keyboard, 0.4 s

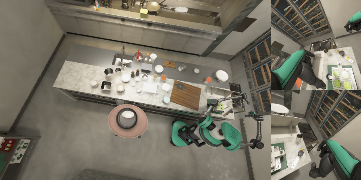R 1685 1560 278, -8 99 12, 86 1 52, 28, tips 16 17 107, 16 76 107, 6 43 75, -10 40 66, -21 39 59. L 1540 1480 474, -1 100 -3, -93 -2 -36, 68, tips 15 10 124, 15 -104 124, 6 -44 74, -9 -40 66, -22 -39 60. Base. Camera 1925, 5 93 37, 100 -5 0

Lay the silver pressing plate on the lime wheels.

R> a48 r21 w72 i4 q4 j3 x1 L> a56 r21 w64 k3 q8 l2 x33 thumb 1 -16 -14 index 0 19 -13
